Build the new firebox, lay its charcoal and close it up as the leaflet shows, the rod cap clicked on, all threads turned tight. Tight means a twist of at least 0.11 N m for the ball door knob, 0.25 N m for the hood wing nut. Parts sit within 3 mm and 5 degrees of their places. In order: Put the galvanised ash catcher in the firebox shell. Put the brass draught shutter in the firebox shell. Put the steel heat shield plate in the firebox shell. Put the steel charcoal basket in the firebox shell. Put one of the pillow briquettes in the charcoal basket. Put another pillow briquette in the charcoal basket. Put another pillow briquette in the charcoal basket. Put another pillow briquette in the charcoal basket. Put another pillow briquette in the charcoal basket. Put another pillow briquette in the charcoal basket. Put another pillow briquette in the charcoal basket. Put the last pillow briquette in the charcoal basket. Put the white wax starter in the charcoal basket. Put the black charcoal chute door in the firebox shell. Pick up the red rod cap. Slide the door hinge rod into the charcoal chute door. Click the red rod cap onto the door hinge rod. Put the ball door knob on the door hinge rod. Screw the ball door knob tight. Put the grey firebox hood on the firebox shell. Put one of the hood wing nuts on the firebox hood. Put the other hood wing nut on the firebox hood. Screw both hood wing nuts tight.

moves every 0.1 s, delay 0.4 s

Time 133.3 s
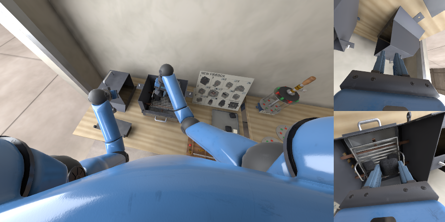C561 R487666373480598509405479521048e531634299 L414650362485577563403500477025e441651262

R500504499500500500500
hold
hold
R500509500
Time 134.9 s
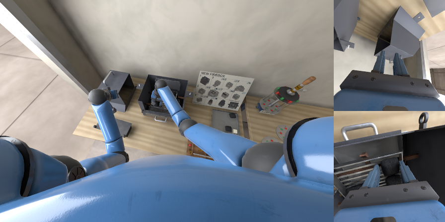C561 R480693370480598504404479519054e529635297 L414650362485577563403500477025e441651262

R506469500501501500507
R512456504502503501500
R520450509504505502500
R532452516506509502500
R543459520507513502500
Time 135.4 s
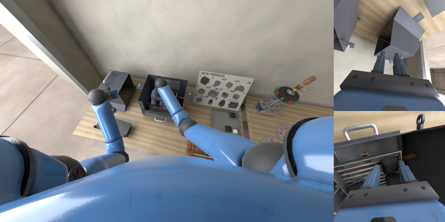C562 R481688370480598504404479520054e529635297 L414650362485577563403500477025e441651261

R551466521507515502500
R556473519507516502500
R559479516507517502500
R562484512506517501500
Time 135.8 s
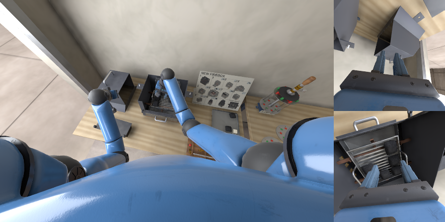C561 R492668376478597514407475528061e533636297 L414650362485577563403500477025e441651262

R564488508505517500500
R564493505504517500500
R564497501503518500500
R565500497502518499500
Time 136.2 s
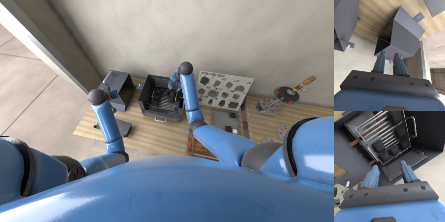C562 R517656383480593530418468547061e543638297 L414650362485577563403500477025e441651261

R565503493501517499500
R564508489500516499500
R562511485499517500500
R561514482497517500500
